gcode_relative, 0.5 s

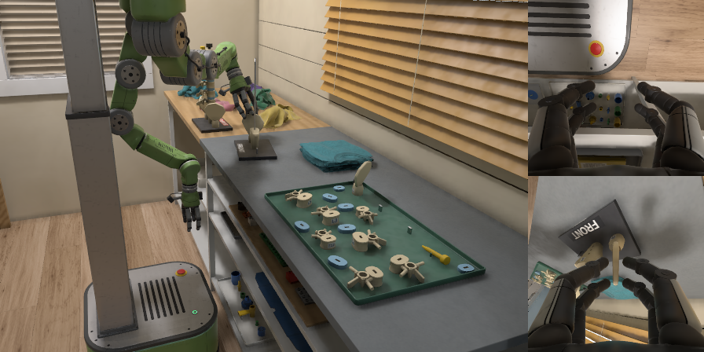R 460 198 873, 22 -48 -85, 65 72 -25, 19, tips 19 -17 147, 18 17 147, -18 17 147, -18 -17 147. L 207 189 437, 0 0 -100, 0 100 0, 59, tips 18 38 146, 18 -38 147, -18 -38 146, -18 38 147. Base. Camera -90 -1402 1320, 33 86 -39, 94 -35 2

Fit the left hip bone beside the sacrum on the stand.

T1 G91 G1 X32.5 Y-15.2 Z46.3 A2.6 B9.0 C4.2 S28.8
T1 M100 (thumb) 0.0 -5.3 0.5
T1 M100 (index) 0.0 4.9 0.0
T1 M100 (middle) 0.0 4.8 0.6
T1 M100 (ring) 0.0 -5.1 0.0
T2 G91 G1 X0.0 Y0.0 Z0.0 A0.0 B0.0 C0.0 S59.5
